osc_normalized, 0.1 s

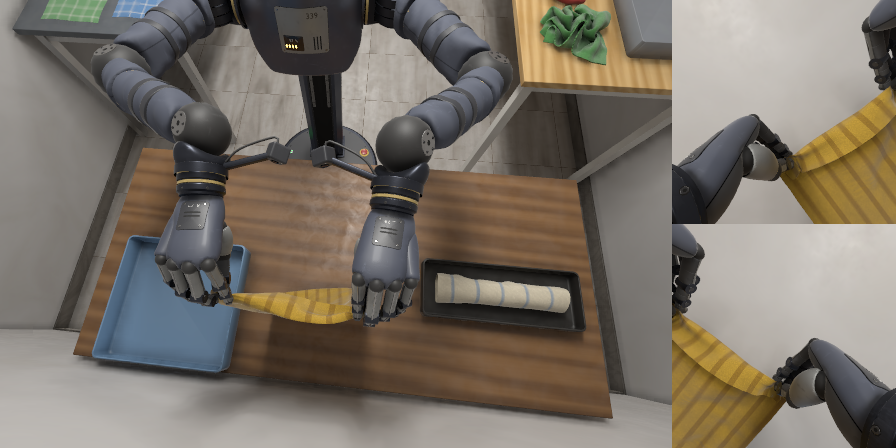R 774 -47 440, 63 3 -77, 77 4 63, 0, tips 15 40 123, 23 49 125, 4 47 125, -13 47 122, -28 49 109. L 786 144 439, 62 -10 -78, -76 13 -63, 0, tips 15 -39 125, 18 -52 126, 3 -52 125, -12 -47 122, -27 -49 110. Base. Camera 815 125 877, -32 -4 -95, -4 100 -3

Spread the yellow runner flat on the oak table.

[0.084, -0.005, 0.077, -0.002, -0.052, 0.002, 0.99, 0.000, 0.000, 0.000, 0.000, 0.000, 0.000, 0.000, 0.000, 0.000, 0.000, 0.000, 0.000, 0.000, 0.000, 0.000, 0.083, -0.003, 0.076, -0.004, -0.055, 0.000, 1.00, 0.000, 0.000, 0.000, 0.000, 0.000, 0.000, 0.000, 0.000, 0.000, 0.000, 0.000, 0.000, 0.000, 0.000, 0.000, 0.000, 0.000, 0.000]
